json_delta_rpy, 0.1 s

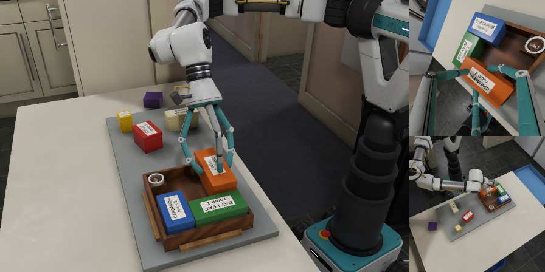R 571 -20 103, 9 52 -85, -16 -83 -53, 54, tips 0 -28 198, 33 16 199, -33 15 199. Base. Camera 920 570 645, -40 -73 -55, -88 48 -1

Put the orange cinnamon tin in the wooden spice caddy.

{"arm": {"position": {"x": -0.7, "y": -0.4, "z": -5.5}, "grip": 0.22}}
